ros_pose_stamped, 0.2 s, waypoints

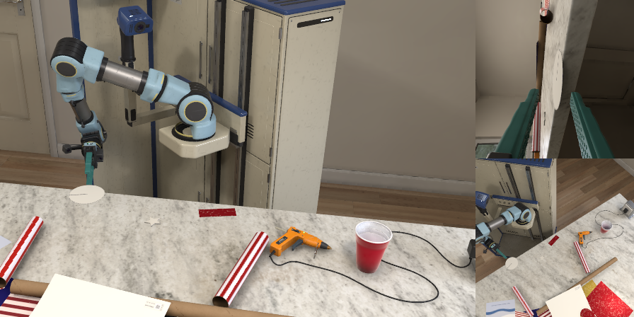R 69 -472 14, 86 -49 -12, -10 6 -99, 40. Camera 1565 -1112 966, -67 56 -48, 62 78 4
pose: {position: {x: 0.0690, y: -0.4722, z: 0.0137}, orientation: {x: -0.374, y: 0.648, z: -0.573, w: 0.333}}
gripper: {position: 0.0400}

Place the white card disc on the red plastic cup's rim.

pose: {position: {x: 0.0807, y: -0.4804, z: 0.0064}, orientation: {x: -0.363, y: 0.631, z: -0.593, w: 0.345}}
